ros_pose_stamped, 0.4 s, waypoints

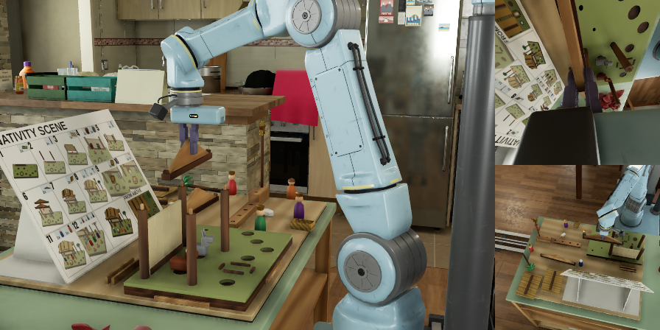R 473 -177 226, 0 -1 -100, -100 0 0, 9. Base. Camera 4 922 446, 29 -93 -21, -96 -30 0
pose: {position: {x: 0.4726, y: -0.1767, z: 0.2256}, orientation: {x: 0.707, y: -0.708, z: 0.003, w: 0.002}}
gripper: {position: 0.0090}
base: {forward: 0.0000, left: 0.0000, turn_left: 0.000}

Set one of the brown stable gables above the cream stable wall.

pose: {position: {x: 0.4669, y: -0.0762, z: 0.2260}, orientation: {x: 0.707, y: -0.707, z: 0.000, w: -0.004}}
gripper: {position: 0.0009}
base: {forward: 0.0000, left: 0.0001, turn_left: 0.000}
